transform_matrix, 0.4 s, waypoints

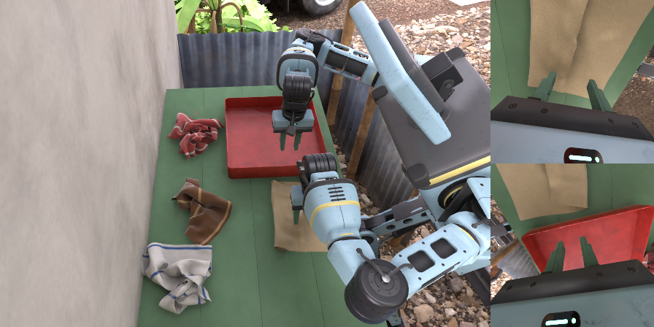R 457 -118 122, 2 1 -100, 100 0 2, 30. L 428 105 60, 0 -1 -100, -100 1 0, 60. Base. Camera 642 735 974, -4 -68 -73, -100 6 0
right matrix: 0.001 1.000 0.016 0.457 1.000 -0.001 0.014 -0.118 0.014 0.016 -1.000 0.122; gripper: 0.030
left matrix: -0.007 -1.000 -0.003 0.428 -1.000 0.007 -0.006 0.105 0.006 0.003 -1.000 0.060; gripper: 0.060
base: 0.000 0.000 0.000

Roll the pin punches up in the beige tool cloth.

right matrix: 0.000 1.000 0.016 0.459 1.000 0.000 0.013 -0.140 0.013 0.016 -1.000 0.125
left matrix: -0.008 -1.000 -0.004 0.456 -1.000 0.008 -0.005 0.073 0.005 0.004 -1.000 0.062; gripper: 0.078
